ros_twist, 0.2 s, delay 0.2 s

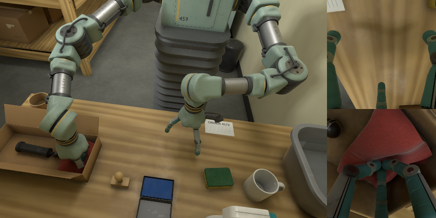R 619 -352 23, 0 -4 -100, -12 99 -4, 3, tips 0 -9 146, 9 5 146, -8 5 146. L 479 30 79, 1 5 -100, 91 41 3, 142, tips 0 82 146, 71 -41 147, -71 -41 147. Camera 890 -54 676, -66 -3 -75, -12 99 6

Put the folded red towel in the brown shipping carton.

right_twist: {linear: {x: 0.000, y: 0.002, z: 0.000}, angular: {x: 0.00, y: 0.00, z: 0.00}}
right_gripper: {position: 0.009}
right_thumb: {thumb_x: 0.000, thumb_y: -0.058, thumb_z: 0.001}
right_index: {index_x: 0.000, index_y: 0.000, index_z: 0.000}
right_middle: {middle_x: 0.000, middle_y: 0.000, middle_z: 0.000}
left_twist: {linear: {x: 0.000, y: 0.000, z: 0.000}, angular: {x: 0.00, y: 0.00, z: 0.00}}
left_gripper: {position: 0.142}
left_thumb: {thumb_x: 0.000, thumb_y: 0.000, thumb_z: 0.000}
left_index: {index_x: 0.000, index_y: 0.000, index_z: 0.000}
left_middle: {middle_x: 0.000, middle_y: 0.000, middle_z: 0.000}
